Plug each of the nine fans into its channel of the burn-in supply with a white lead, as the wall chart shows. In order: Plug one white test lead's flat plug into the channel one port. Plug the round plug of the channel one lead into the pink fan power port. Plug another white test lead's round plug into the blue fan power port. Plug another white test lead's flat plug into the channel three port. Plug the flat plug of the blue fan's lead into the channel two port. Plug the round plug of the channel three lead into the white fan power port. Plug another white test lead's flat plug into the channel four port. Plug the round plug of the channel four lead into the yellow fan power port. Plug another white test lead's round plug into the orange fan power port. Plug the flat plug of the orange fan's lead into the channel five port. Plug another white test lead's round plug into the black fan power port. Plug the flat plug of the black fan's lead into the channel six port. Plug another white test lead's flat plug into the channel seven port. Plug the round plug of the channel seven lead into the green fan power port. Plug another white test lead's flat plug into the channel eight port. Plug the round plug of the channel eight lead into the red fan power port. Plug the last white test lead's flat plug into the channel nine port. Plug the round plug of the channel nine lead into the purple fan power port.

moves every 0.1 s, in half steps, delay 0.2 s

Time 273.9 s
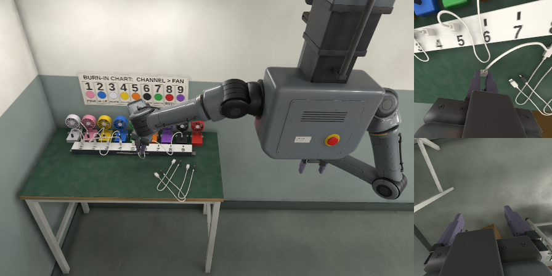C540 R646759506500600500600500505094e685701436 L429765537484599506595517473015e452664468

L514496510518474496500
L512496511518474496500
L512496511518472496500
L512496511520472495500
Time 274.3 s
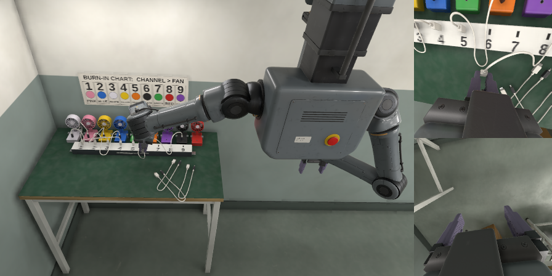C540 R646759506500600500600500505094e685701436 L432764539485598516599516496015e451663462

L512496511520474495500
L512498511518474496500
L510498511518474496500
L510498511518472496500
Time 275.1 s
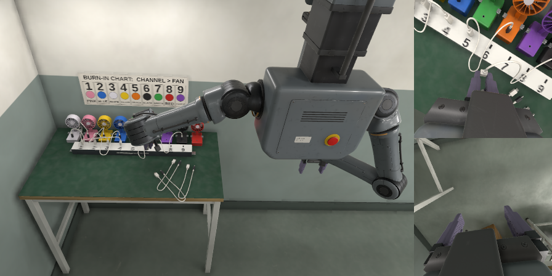C540 R646759506500600500600500505094e685701436 L437763544480591535591504541015e450662453

L506502511506470506500
L505502513505468509500
L505502515505468509500
L506504517505468507500
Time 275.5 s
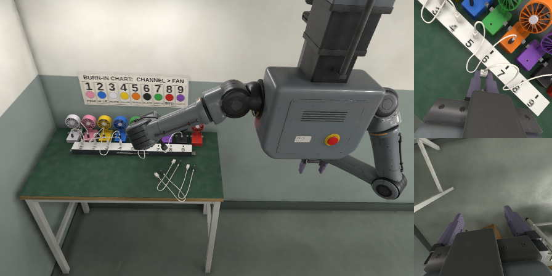C540 R646759506500600500600500505094e685701436 L438763546472589537581502558015e453667452

L504506518505468507500
L505506520505468509500
L503506520505468509500
L504508522505470507500
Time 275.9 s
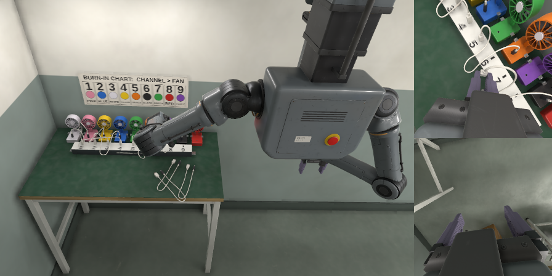C540 R646759506500600500600500505094e685701436 L439763550457585531562503578015e458676455

L504510522505470507500
L504510522505468507500
L504510522505468507500
L502510523505470509500
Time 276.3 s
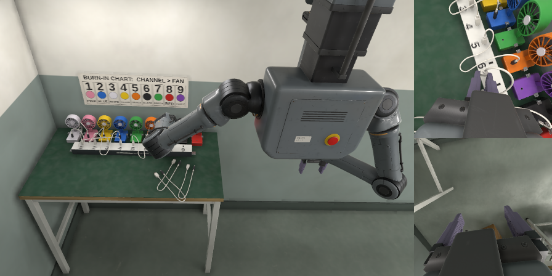C540 R646759506500600500600500505094e685701436 L440765555447582523544503590015e465684462

L500512523505470509500
L492514524505468507500
L483516523504470505500
L469516520501478504500
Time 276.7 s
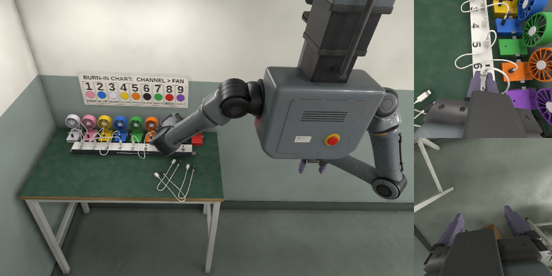C540 R646759506500600500600500505094e685701436 L441768560438578512520502598015e472689472

L458516515500484500500
L471508508
hold
hold
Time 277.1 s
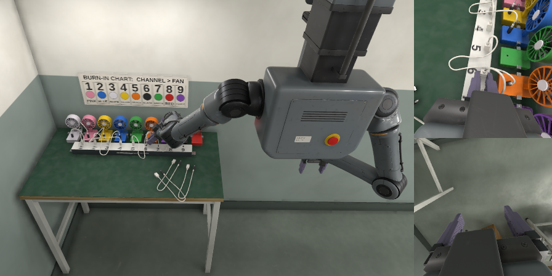C540 R646759506500600500600500505094e685701436 L434772565434575499499500600015e478689485

hold
hold
L500502500
L502506499501500502500
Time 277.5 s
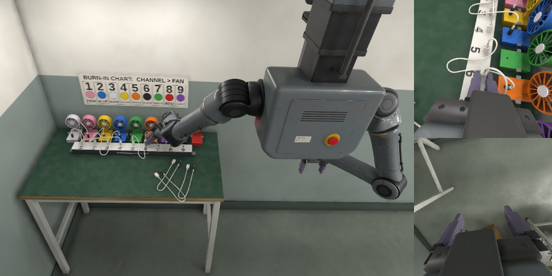C540 R646759506500600500600500505094e685701436 L433772565435576499498500600015e478689486

L502506499
L502504499
hold
hold
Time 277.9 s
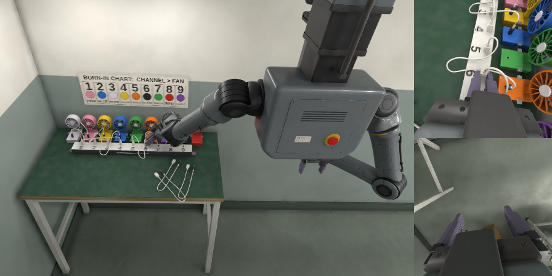C540 R646759506500600500600500505094e685701436 L433773565434575499498500600015e479689486

hold
L501504502
L501508502
L501508502
L502510499
L502512499
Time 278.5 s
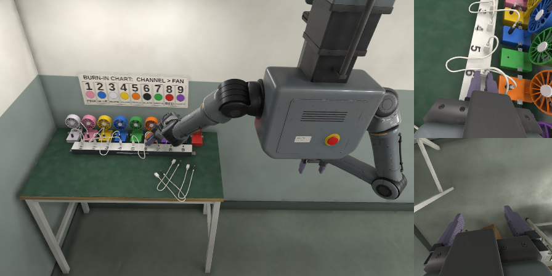C540 R646759506500600500600500505094e685701436 L433774565434575499498500600015e479689487

L502514499
L502516499
L502518499
L502516499
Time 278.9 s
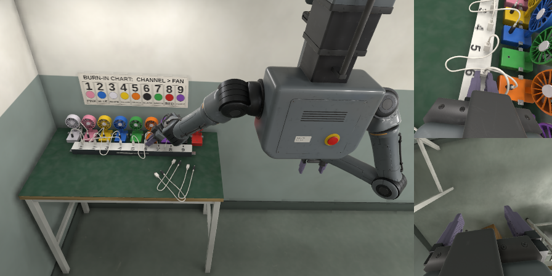C540 R646759506500600500600500505094e685701436 L433774565433575498498500600015e480689487

L502518499
hold
hold
L502514499
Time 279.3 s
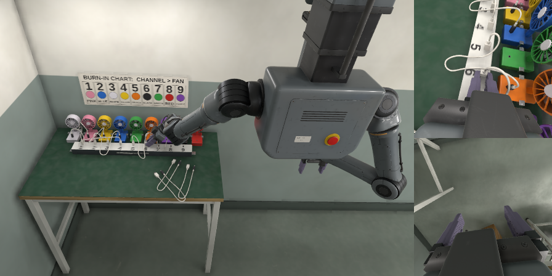C540 R646759506500600500600500505094e685701436 L433776565433574498497500600015e481690488

L502508499
L500504500
L500500500
hold
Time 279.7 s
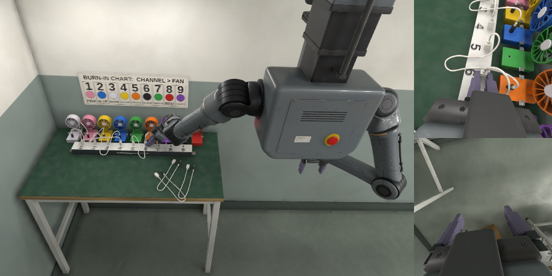C540 R646760506500600500600500505094e685701436 L433776565433575498498500600015e480690488

L500498500500500500500
hold
hold
L500500500500500500514
L500500500500500500509
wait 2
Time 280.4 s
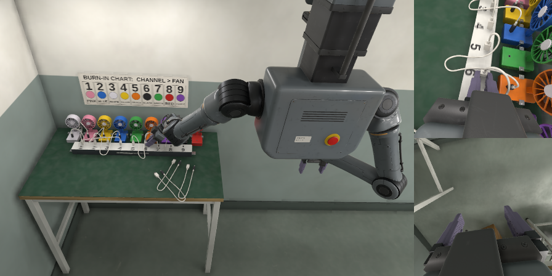C540 R646759506500600500600500505094e685701436 L433776565434575499498500600015e480690487

hold
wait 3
L508492499
L515482501
L522472501e486498486
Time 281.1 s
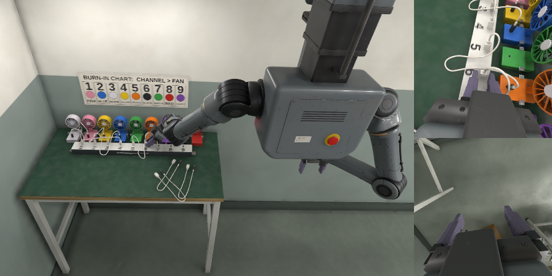C540 R646759506500600500600500505094e685701436 L433776565434575499498500600024e480690487

L523464500
L521460499
L519460500
L517460500
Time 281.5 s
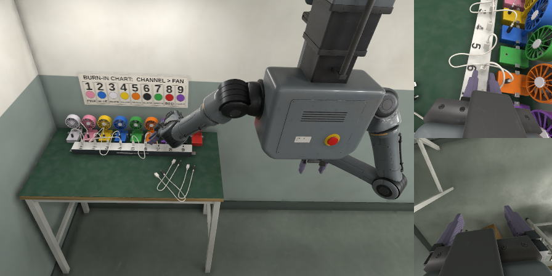C540 R646759506500600500600500505094e685701436 L438769565434575499498500600024e478690484

L515458501
L513456500
L510456499
L506464500
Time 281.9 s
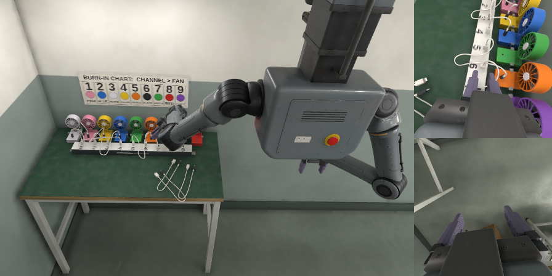C540 R646759506500600500600500505094e685701436 L442760565434575499498500600024e476690480

L504476499
L502486499
hold
hold
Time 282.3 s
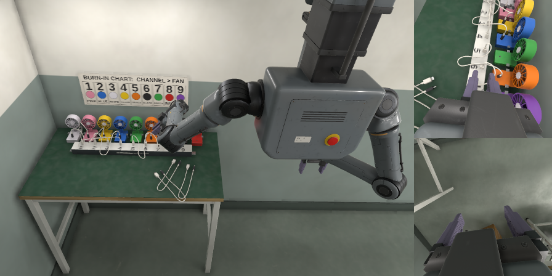C540 R646759506500600500600500505094e685701436 L443752565434575499498500600024e476691478

hold
L499498496499506503503
L497496491495514504500
L494496483491522505500
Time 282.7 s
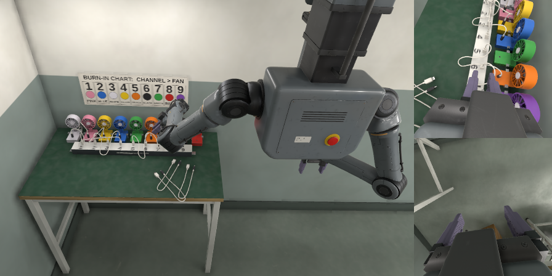C540 R646759506500600500600500505094e685701436 L443752565434575499499500600024e476691478

L493496479490528508495
L492496477490530508500
L494496477490530508500
L496496478490530508500
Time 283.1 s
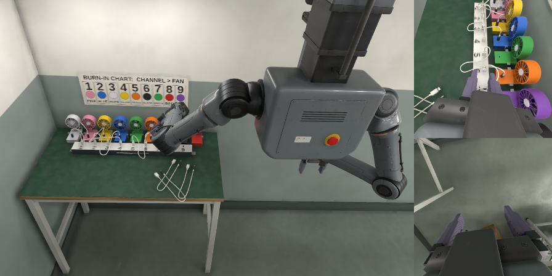C540 R646759506500600500600500505094e685701436 L442750561431572507517507598027e471688472

L497496480490530508500
L495498480490530508500
L495496480490530508500e461452486
L497496480488530508500
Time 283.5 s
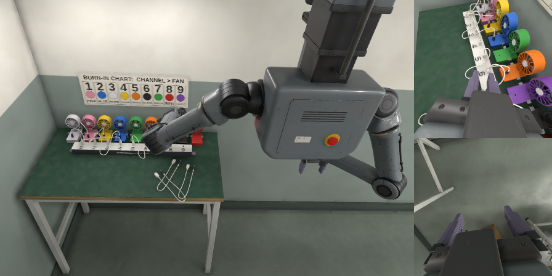C540 R646759506500600500600500505094e685701436 L441750556429568518538516591021e463681465

L498496482490528508500
L500500481490528508500
L500500483490530508500
L500498483490530508500
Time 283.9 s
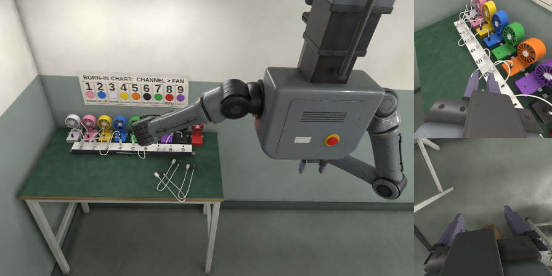C540 R646759506500600500600500505094e686701437 L441749552430566528555525580021e455670462

L500498483488530508500
L500500483488530508500
L500500483490530508500
L500500483490530508500
